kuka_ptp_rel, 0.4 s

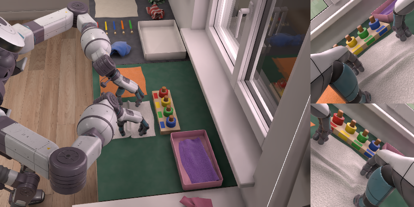R joints 133 41 -109 124 48 -68 85, 681 -44 21, 0 0 -100, 99 17 -1, 62, tips 21 17 153, 30 99 154, 6 99 154. L joints 117 57 -92 129 45 -75 77, 668 156 21, 0 0 -100, -100 4 0, 62, tips 21 -17 153, 30 -99 154, 6 -99 155. Torso joints 286. Base. Camera 675 -1175 1287, 7 72 -69, 100 -6 4

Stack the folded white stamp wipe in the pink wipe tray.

R: PTP_REL {A1 -0.15, A2 0.37, A3 0.08, A4 0.99, A5 -0.36, A6 -0.54, A7 0.46}
R: GRIP(46.7)
R: SET_thumb({thumb_x 0.1, thumb_y 6.6, thumb_z 0.0})
R: SET_index({index_x 0.0, index_y -7.2, index_z 0.0})
R: SET_middle({middle_x -0.1, middle_y -6.4, middle_z -0.1})
L: PTP_REL {A1 -0.26, A2 0.41, A3 0.09, A4 0.95, A5 -0.29, A6 -0.39, A7 0.40}
L: GRIP(47.6)
L: SET_thumb({thumb_x 0.0, thumb_y -5.9, thumb_z 0.0})
L: SET_index({index_x 0.0, index_y 7.1, index_z 0.0})
L: SET_middle({middle_x 0.0, middle_y 6.5, middle_z 0.0})
